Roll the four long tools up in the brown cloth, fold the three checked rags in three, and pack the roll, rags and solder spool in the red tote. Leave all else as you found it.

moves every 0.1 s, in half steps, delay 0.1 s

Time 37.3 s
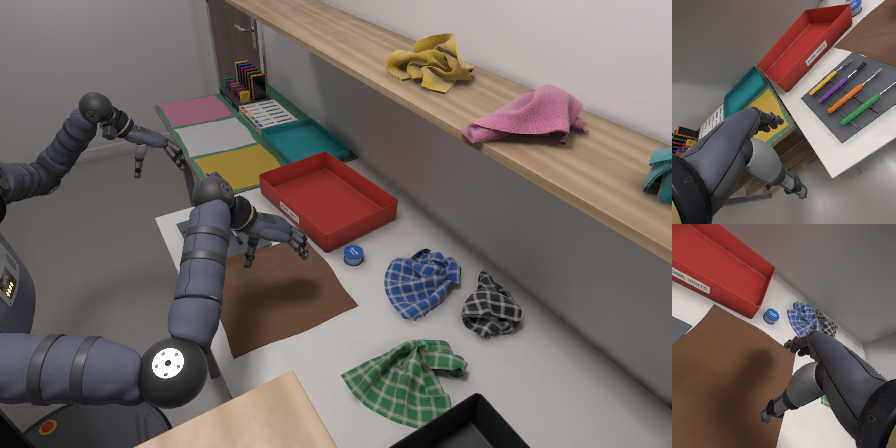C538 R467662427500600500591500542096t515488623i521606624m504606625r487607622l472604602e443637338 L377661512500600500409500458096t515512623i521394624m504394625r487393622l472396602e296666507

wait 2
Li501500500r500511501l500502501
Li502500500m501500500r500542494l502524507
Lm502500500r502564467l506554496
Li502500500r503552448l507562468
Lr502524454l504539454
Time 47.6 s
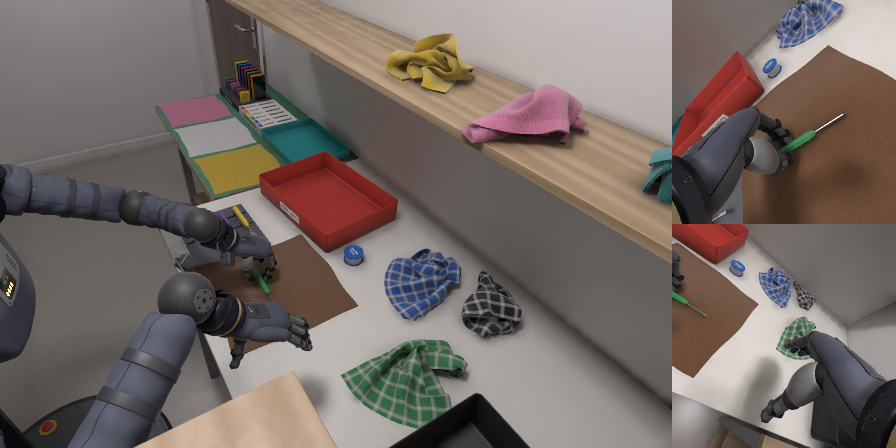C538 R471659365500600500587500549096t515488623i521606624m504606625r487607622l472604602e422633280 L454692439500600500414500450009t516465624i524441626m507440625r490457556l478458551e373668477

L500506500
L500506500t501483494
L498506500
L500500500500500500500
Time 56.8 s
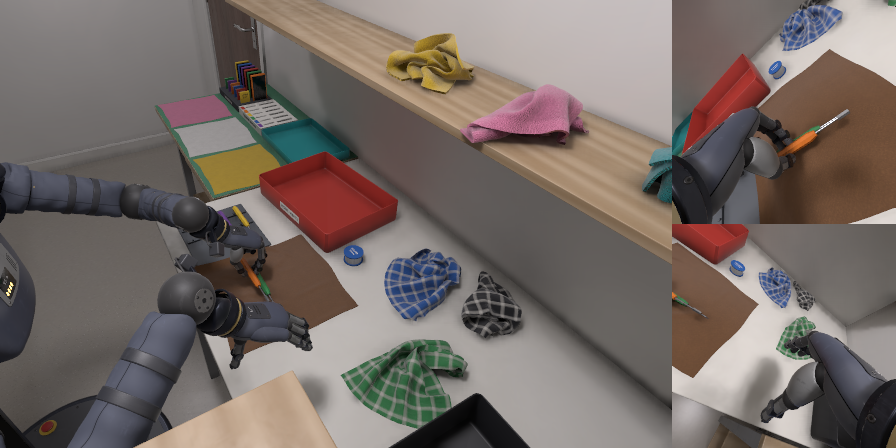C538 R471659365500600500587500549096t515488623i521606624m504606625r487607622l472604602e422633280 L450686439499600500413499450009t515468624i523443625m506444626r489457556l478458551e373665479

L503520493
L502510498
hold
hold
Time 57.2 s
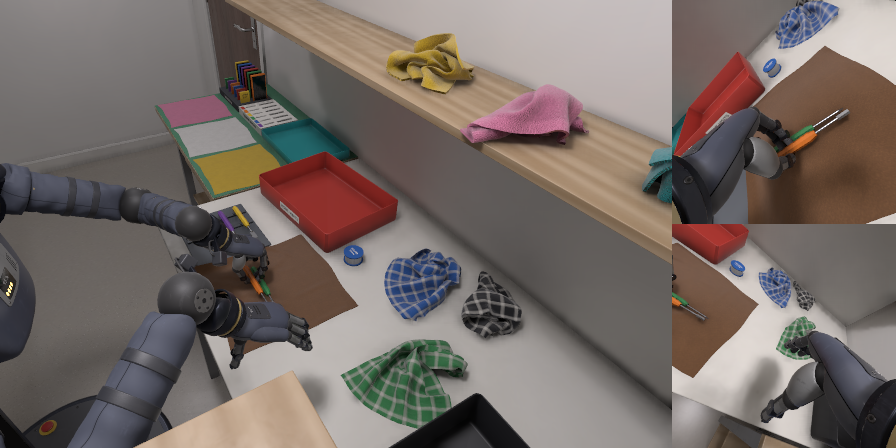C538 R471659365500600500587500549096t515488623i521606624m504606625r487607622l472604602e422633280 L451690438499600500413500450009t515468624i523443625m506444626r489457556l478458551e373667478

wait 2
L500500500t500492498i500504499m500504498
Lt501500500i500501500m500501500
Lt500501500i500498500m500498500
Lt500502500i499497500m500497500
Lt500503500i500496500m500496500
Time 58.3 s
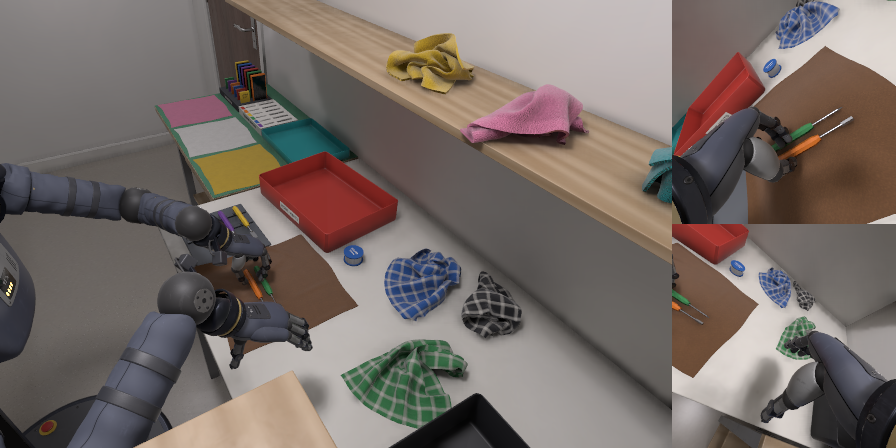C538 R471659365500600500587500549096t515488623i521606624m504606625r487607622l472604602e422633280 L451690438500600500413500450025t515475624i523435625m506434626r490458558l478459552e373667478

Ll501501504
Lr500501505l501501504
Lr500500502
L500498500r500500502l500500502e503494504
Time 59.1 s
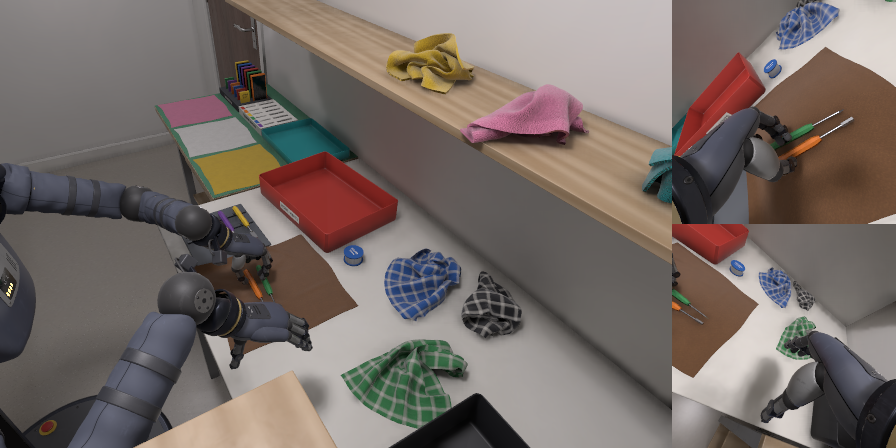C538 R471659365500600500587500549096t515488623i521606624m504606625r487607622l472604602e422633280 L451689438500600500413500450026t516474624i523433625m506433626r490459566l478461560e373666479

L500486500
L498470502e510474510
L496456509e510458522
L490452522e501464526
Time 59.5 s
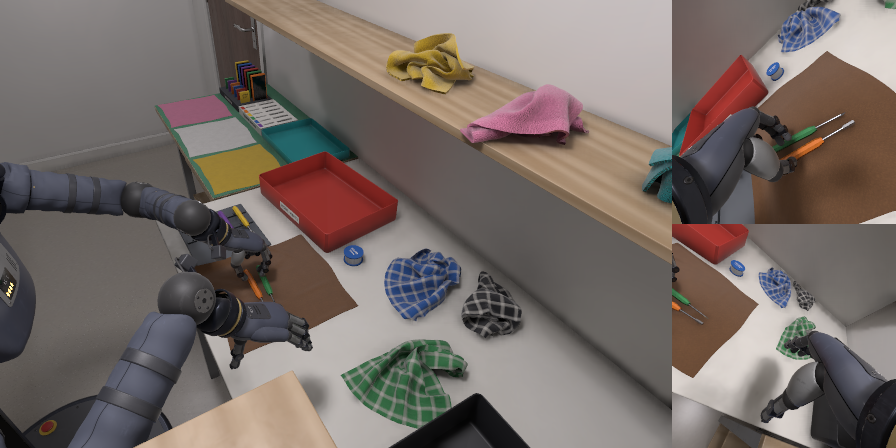C538 R471659365500600500587500549096t515488623i521606624m504606625r487607622l472604602e422633280 L451685438500600500413500450026t516474624i523433625m506433626r490459566l478461560e374663480

L479460543
L471474562
L467486571
L465496572
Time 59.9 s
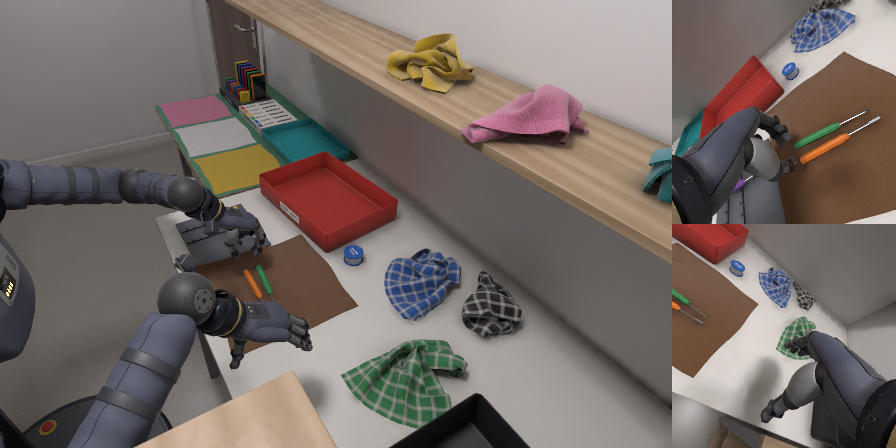C538 R471659365500600500587500549096t515488623i521606624m504606625r487607622l472604602e422633280 L446677449500600500413500450026t516474624i523433625m506433626r490459566l478461560e371658487

L465500572
L465500572500498500500
L462502570e443494545
L462500570e441490544
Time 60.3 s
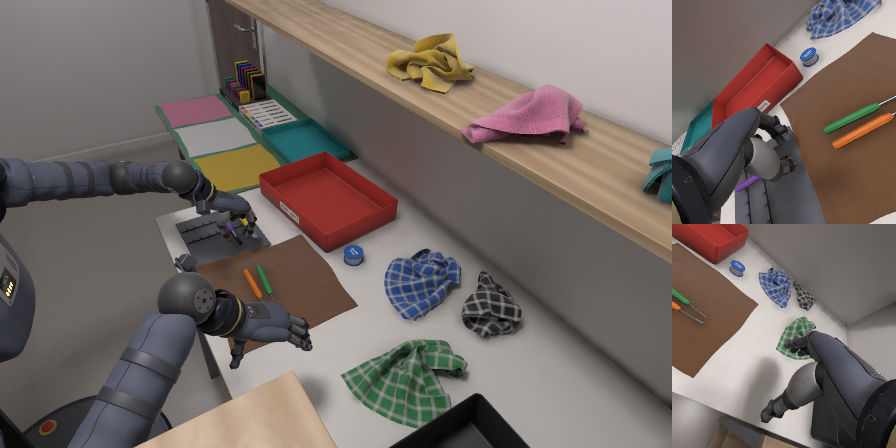C538 R471659365500600500587500549096t515488623i521606624m504606625r487607622l472604602e422633280 L438677464500600500414500450026t516474624i523433625m506433626r490459566l478461560e359659498

L462500570500498500500e438492540
L462500570
L464502568
L469502565
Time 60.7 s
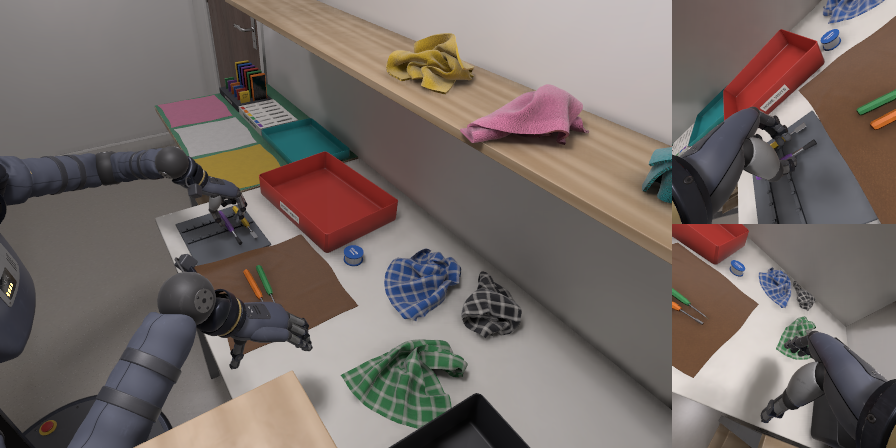C538 R471659365500600500587500549096t515488623i521606624m504606625r487607622l472604602e422633280 L429677480500600500414500449026t516474624i523433625m506433626r490459566l478461560e345657507

L474508556500498502500
L478514547
L484520534e467508506
L488524523
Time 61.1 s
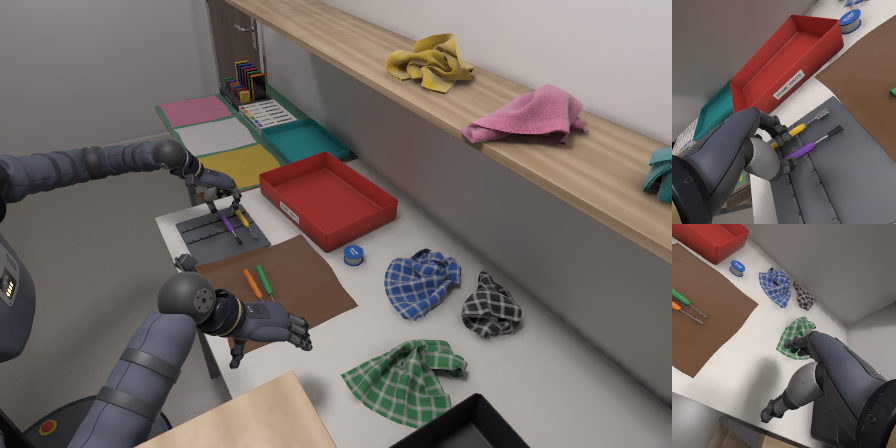C538 R471659365500600500587500549096t515488623i521606624m504606625r487607622l472604602e422633280 L424679492499600500415499448026t516474624i523433625m506433626r490459566l478461560e334656512

L493522516
L496516511
L497508505
hold
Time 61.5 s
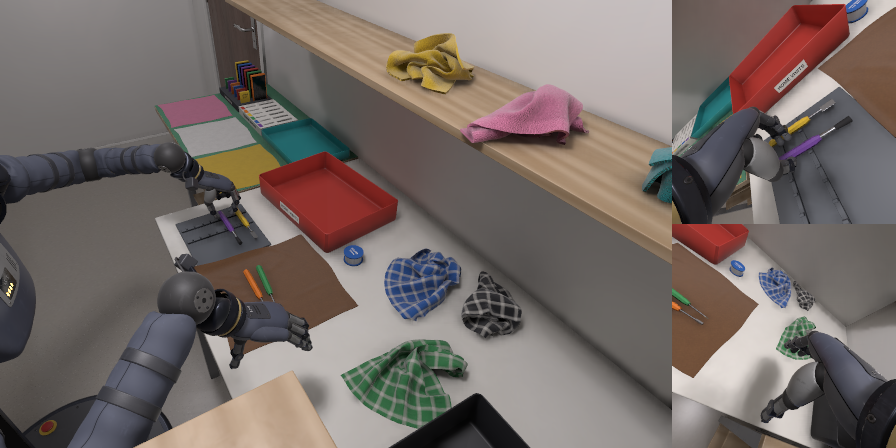C538 R471659365500600500587500549096t515488623i521606624m504606625r487607622l472604602e422633280 L422684495499600500415499448026t516474624i523433625m506433626r490459566l478461560e330657512

L500500500
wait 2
L500508500
L500516500
L500522498
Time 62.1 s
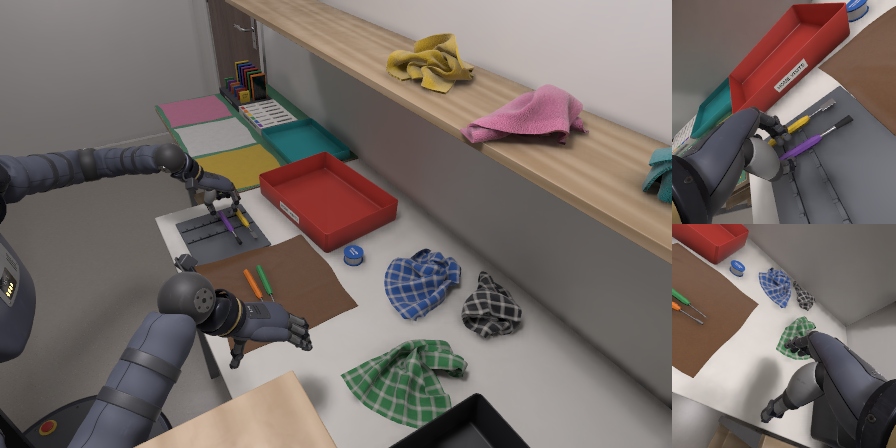C538 R471659365500600500587500549096t515488623i521606624m504606625r487607622l472604602e422633280 L422684495499600500415499448026t516474624i523433625m506433626r490459566l478461560e329657512

L498524498
L498522500
L500516500
L500508500
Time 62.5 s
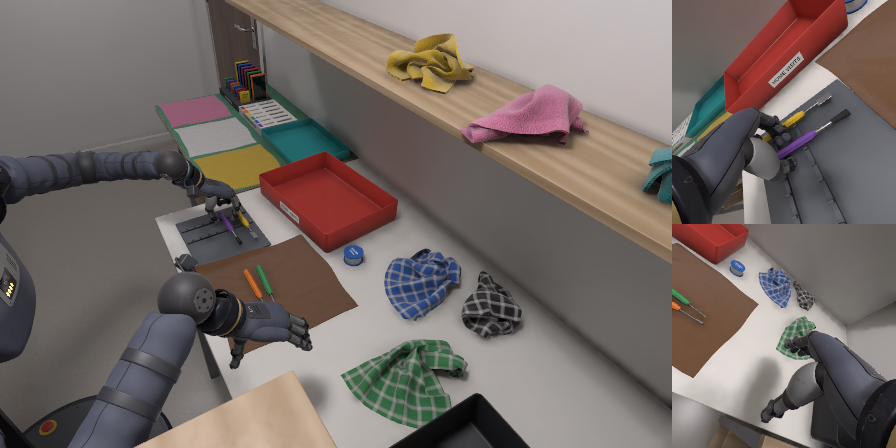C538 R471659365500600500587500549096t515488623i521606624m504606625r487607622l472604602e422633280 L422690495499600500414499448026t516474624i523433625m506433626r490459566l478461560e328659511

hold
hold
Lt499496500i500505500m500505499
Lt499495500m500506500
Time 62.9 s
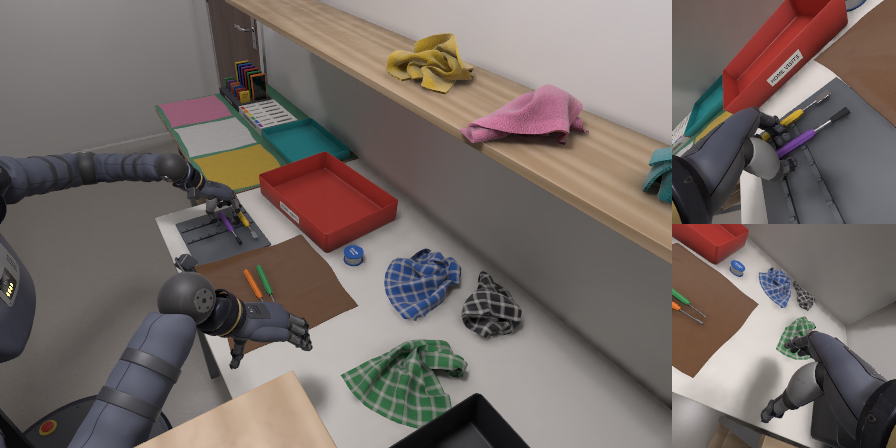C538 R471659365500600500587500549096t515488623i521606624m504606625r487607622l472604602e422633280 L422691495499600500415499448026t516474624i523433625m506433626r490459566l478461560e328660511

Li500506500m500506500
Lt500496500i500506500m500505500
Lt500496500i500506500m500506500
Lt500496500i500506500m500506500
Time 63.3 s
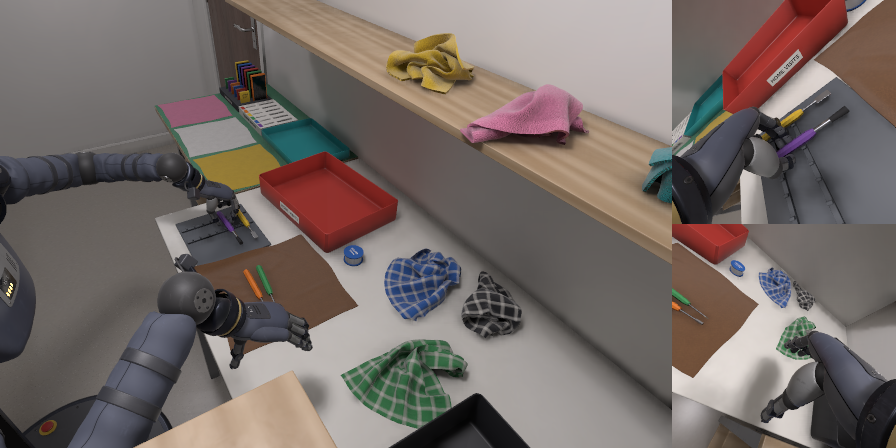C538 R471659365500600500587500549096t515488623i521606624m504606625r487607622l472604602e422633280 L422691495499600500415499448014t515469624i523439626m506439626r490459566l478461560e328660511

Lt500499499i500502499m500501499
Lt501493497i499504498m500503497r500500499l501500499
Lt502486495i499507497m499506496r500500497l501500497
Lt502482494i498508497m499508496
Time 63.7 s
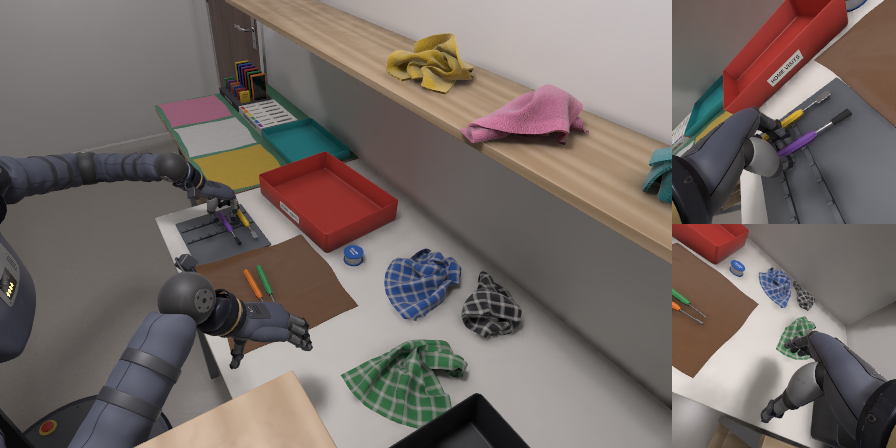C538 R471659365500600500587500549096t515488623i521606624m504606625r487607622l472604602e422633280 L422691495499600500415499448011t515468624i524442626m507441625r490459566l478461559e328660511

Lt502484495r500500497
Li498508497r500500497l501499497
Li499509497
Lm500507497r500500497
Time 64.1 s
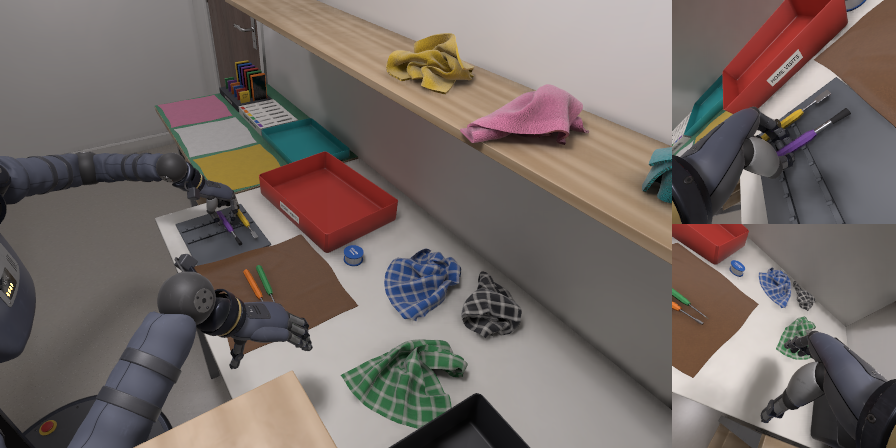C538 R471659365500600500587500549096t515488623i521606624m504606625r487607622l472604602e422633280 L422691495499600500415499448009t515466624i523442625m506442625r490460562l479461556e328660511

Lr500499497l500500498
L500496500
L500484500r500499497l500500498
L500470498
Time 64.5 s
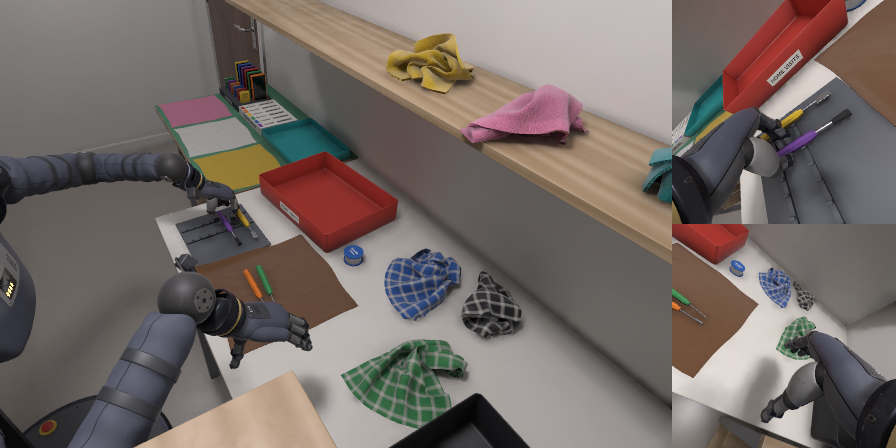C538 R471659365500600500587500549096t515488623i521606624m504606625r487607622l472604602e422633280 L422690495499600500415499448009t515467624i524442625m506442625r490459559l479460553e328660511

L505456493
L511448482t501484495r500499499l500499499
L525456461
L536470442
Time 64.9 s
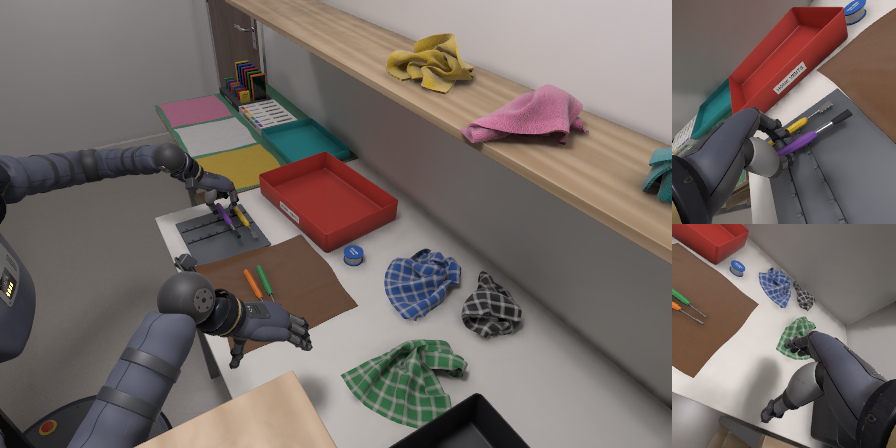C538 R471659365500600500587500549096t515488623i521606624m504606625r487607622l472604602e422633280 L423682493499600500415499448009t515467624i524442625m507442625r490458557l479460552e332657511

L542486431500502500500
L541496427500504500500
L541502425500504500500e565504465
L541502425
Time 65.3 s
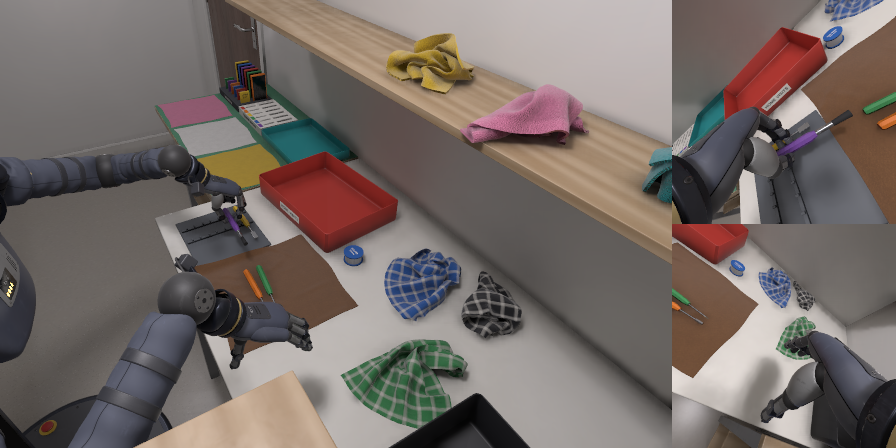C538 R471659365500600500587500549096t515488623i521606624m504606625r487607622l472604602e422633280 L432678478499600500414499449009t515466624i524442625m507442625r490458557l478459551e347659506

L539502428500502498500
L539502428500504500500
L539502426500504500500
L539504426500504498500
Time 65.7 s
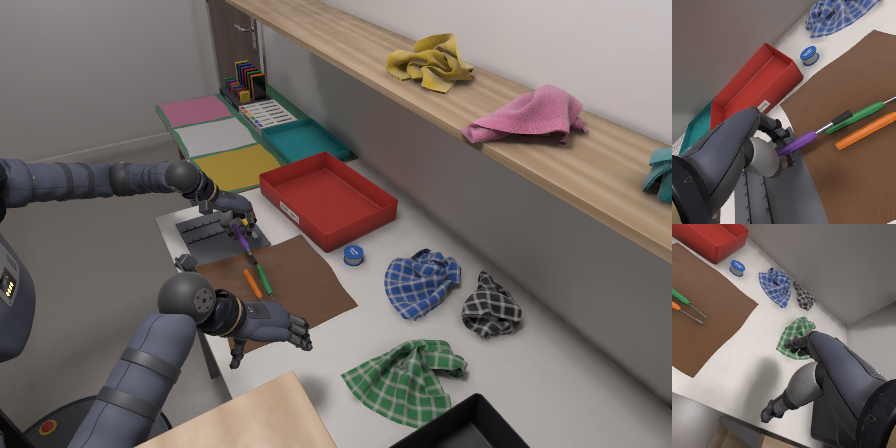C538 R471659365500600500587500549096t515488623i521606624m504606625r487607622l472604602e422633280 L441678462499600500413499451009t515466624i524442625m507442625r490458557l478459551e360660497

L538506430500504500500
L535508436500504500500e543494457
L527520448
L521530461
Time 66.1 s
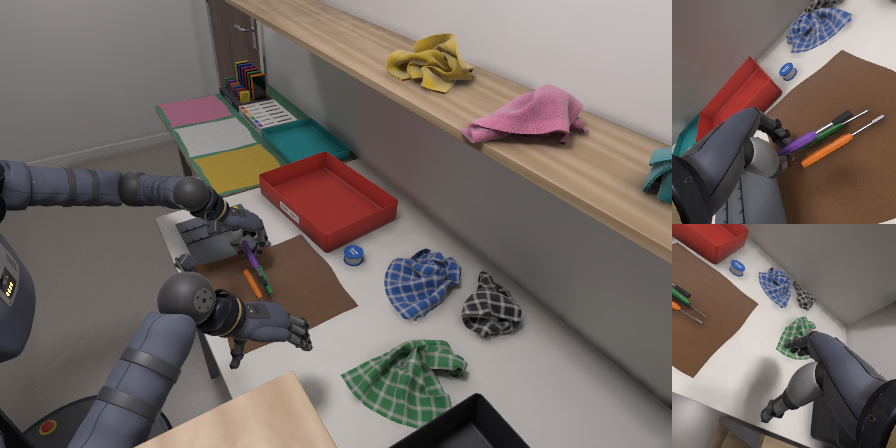C538 R471659365500600500587500549096t515488623i521606624m504606625r487607622l472604602e422633280 L449680446499600500411499454009t515466624i524442625m507442625r490458557l478459551e371660486

L514534475
L507532484
L504526489
L503518493
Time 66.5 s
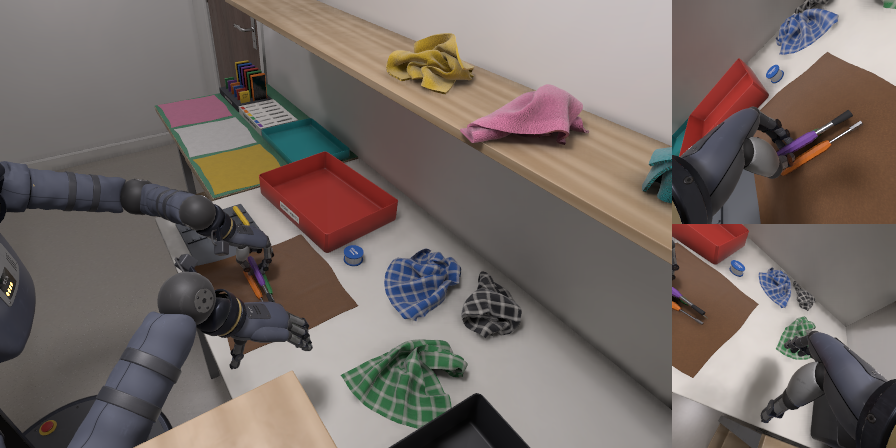C538 R471659365500600500587500549096t515488623i521606624m504606625r487607622l472604602e422633280 L453687440499600500411499454009t515466624i524442625m507442625r490458557l478459551e374662481

L502510498
hold
hold
hold
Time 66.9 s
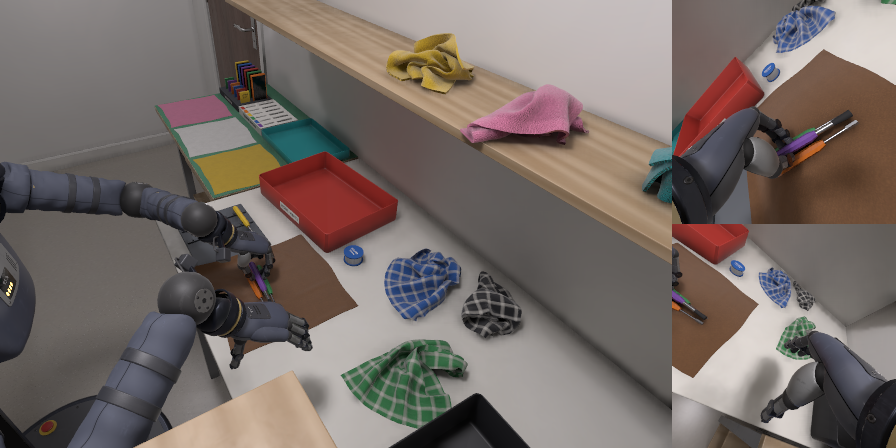C538 R471659365500600500587500549096t515488623i521606624m504606625r487607622l472604602e422633280 L453689439499600500411500454009t515466624i524442625m507442625r490458557l478459551e373664480

Lt501492498i499504499m500504499
Lt500499500i500501500m500501500
Lt500501500i500499500m500499500
Lt500503500i500497500m500497500
Lt500503500i500496500m500496500
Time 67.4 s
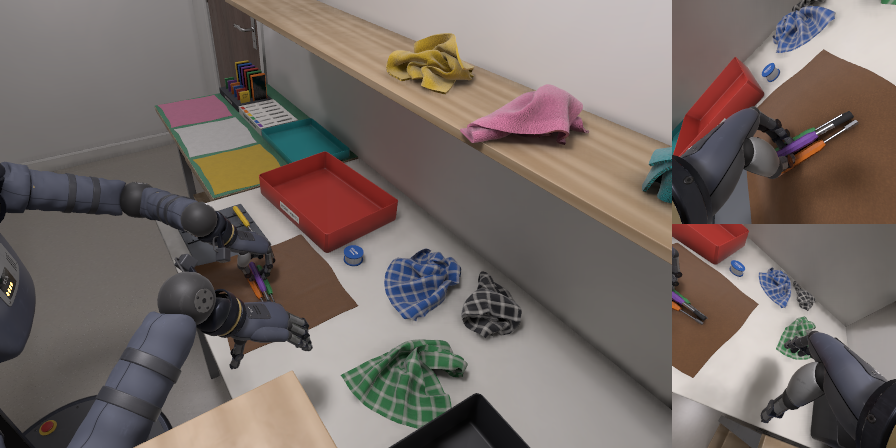C538 R471659365500600500587500549096t515488623i521606624m504606625r487607622l472604602e422633280 L453689439499600500411500454013t514468624i524441626m507441625r490458557l478459551e373664480

Lt500506500i500492500m500493500r500501502l500501502
Lt500504500r500501504l501502503
Ll500501505
Lr500503504
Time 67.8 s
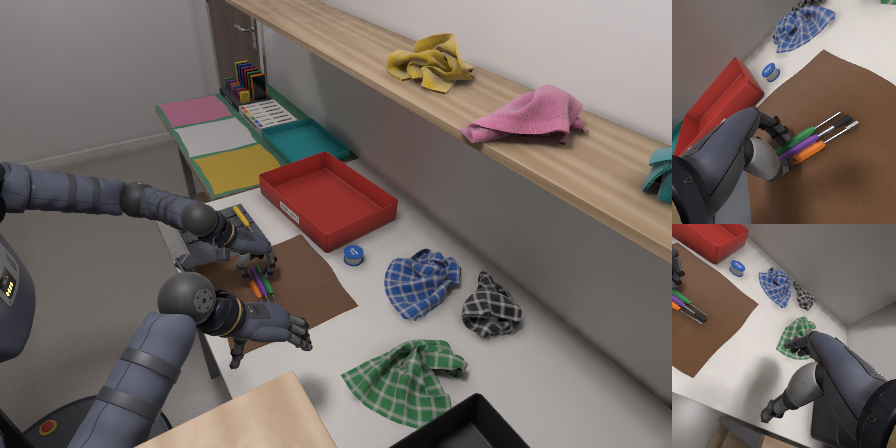C538 R471659365500600500587500549096t515488623i521606624m504606625r487607622l472604602e422633280 L453689439499600500411500454025t514473624i524433626m507434625r490459559l479460554e373664480

Lr500501505l500500502
Ll500500502
Lr500499503
Lt501500500l500500502
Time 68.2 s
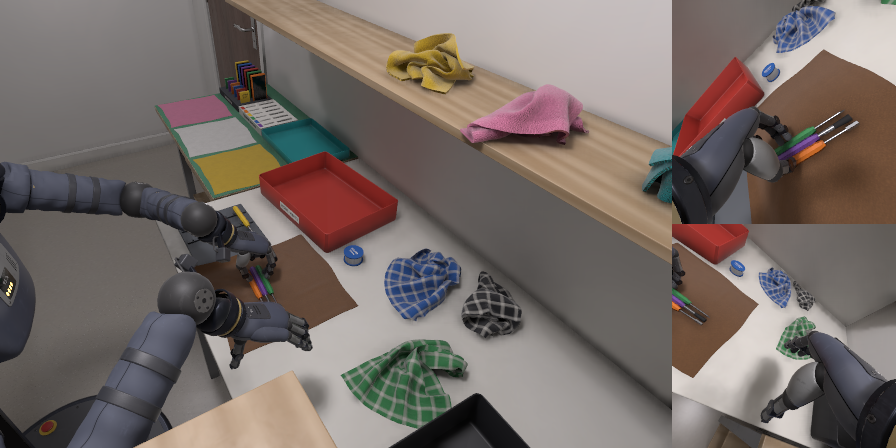C538 R471659365500600500587500549096t515488623i521606624m504606625r487607622l472604602e422633280 L453689439499600500411500454026t514474624i524433626m507433625r490460565l478461557e373664480

L500496500r500500501
Ll501500501
Ll501500501
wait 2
L500486500
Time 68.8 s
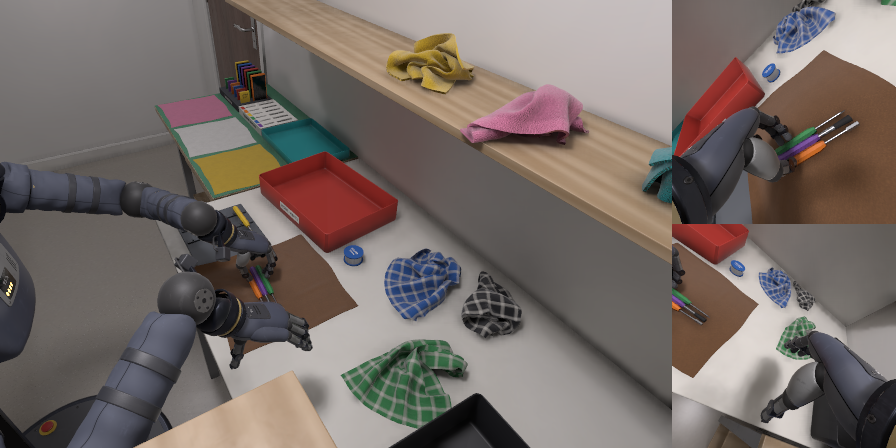C538 R471659365500600500587500549096t515488623i521606624m504606625r487607622l472604602e422633280 L453689439499600500411499454026t515474624i524433626m507433625r490460566l479461559e373663480

L500470500
L496456511
L491450526
L483460548
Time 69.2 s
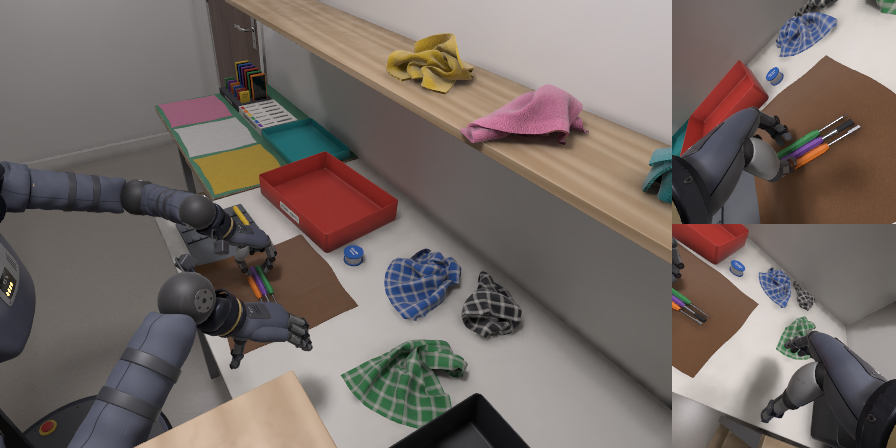C538 R471659365500600500587500549096t515488623i521606624m504606625r487607622l472604602e422633280 L453683440500600500411500454026t515474624i524433626m507433625r490460566l479461559e375661481

L476474568e468486549
L472488579500498500500e457492555
L472496580500496500500e453498552
L472500579e452500546
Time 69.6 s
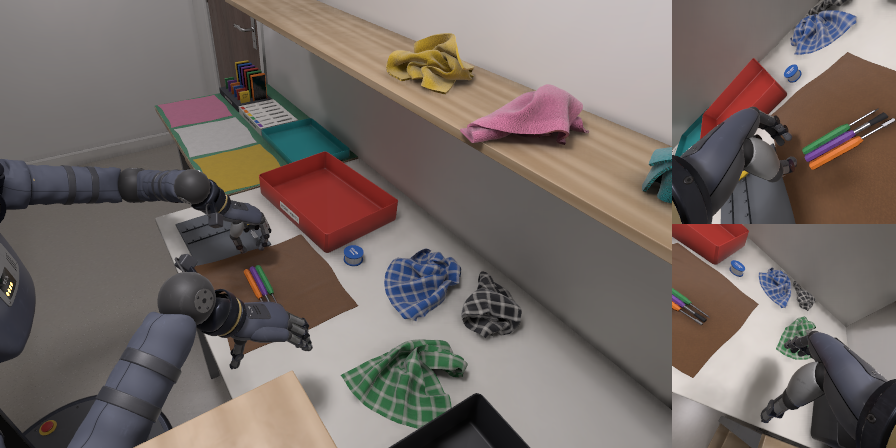C538 R471659365500600500587500549096t515488623i521606624m504606625r487607622l472604602e422633280 L448677454500600500411500454026t515474624i524433626m507433625r490460566l479461559e368658490

L472500579500498500500e449498542
L472502580500496500500e449496540
L472502580
L474502580500496500500
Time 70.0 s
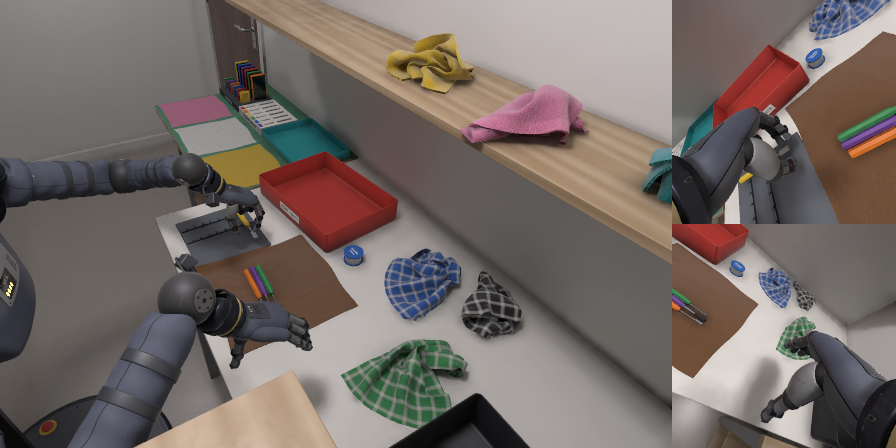C538 R471659365500600500587500549096t515488623i521606624m504606625r487607622l472604602e422633280 L442677471500600500413500451026t515474624i524433626m507433625r490460566l479461559e357658500

L474502578
L474504576500496500500
L475504572
L479514561
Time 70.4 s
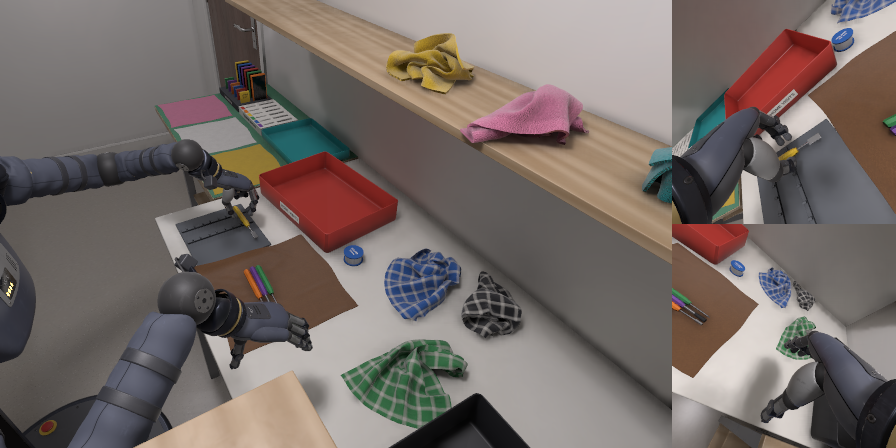C538 R471659365500600500587500549096t515488623i521606624m504606625r487607622l472604602e422633280 L436677489500600500414500449026t515474624i524433626m507433625r490460566l479461559e345657507

L483526550
L488534533500498500500
L493540518
L497538507
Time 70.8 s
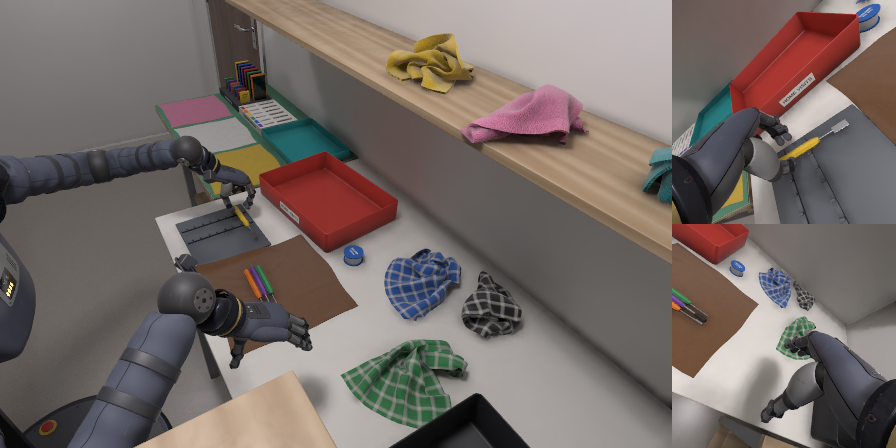C538 R471659365500600500587500549096t515488623i521606624m504606625r487607622l472604602e422633280 L432682500500600500414500448026t515474624i524433626m507433625r490460566l479461559e337658510

L498532502
L500524500e494502501
L500516500
hold
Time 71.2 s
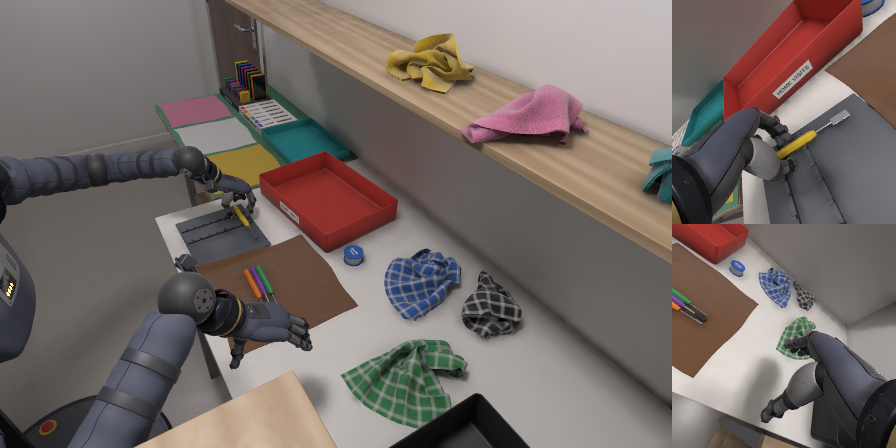C538 R471659365500600500587500549096t515488623i521606624m504606625r487607622l472604602e422633280 L432690501499600500414499448026t515474624i524433626m507433625r490460566l479461559e335660510

hold
L500500500
hold
Lt500497500i500505500m500505500
Lt500496500i500506500
Lt500496500i500506500m500506500
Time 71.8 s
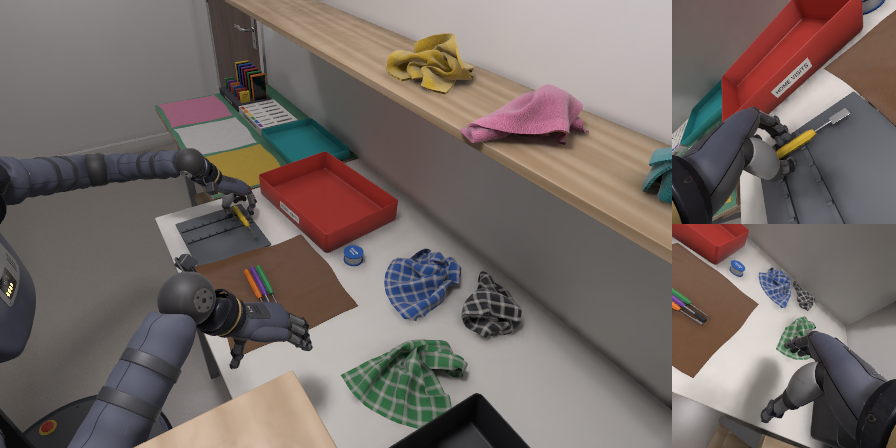C538 R471659365500600500587500549096t515488623i521606624m504606625r487607622l472604602e422633280 L432691501500600500414500448024t515473624i524433626m507434625r490460566l479461559e335660510

Lt500496501i500506500m500506500
Li500506500m500506500
Lt500496500i500507500m500506500
Lt500498499i500504499m499502499
